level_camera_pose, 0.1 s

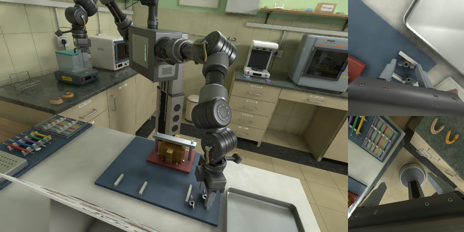R -444 240 941, 0 100 0, -57 0 82, 110. L 147 490 391, 0 100 0, 14 0 -99, 52. Base. Camera 526, 4 48 88, 100 -9 0
R389560485500600500443500582110 L537623348500600500514500401052 B500500500

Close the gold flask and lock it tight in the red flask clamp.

L537623348500600500514500401012
